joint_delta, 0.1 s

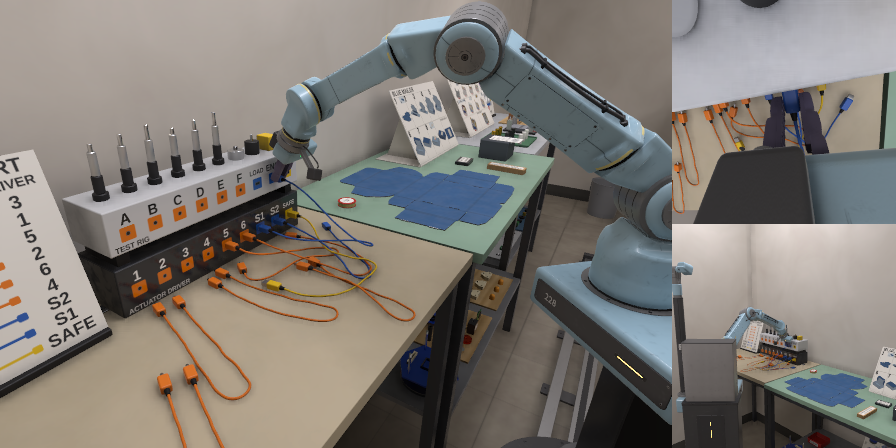R joints 20 51 -26 71 13 39 -11, 654 -413 1024, 34 -36 -87, -72 -69 0, 16. Torso joints 567. Base. Camera 733 525 1325, -20 -89 -41, -98 22 1

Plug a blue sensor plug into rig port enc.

R500500501500500500499514 B500500500
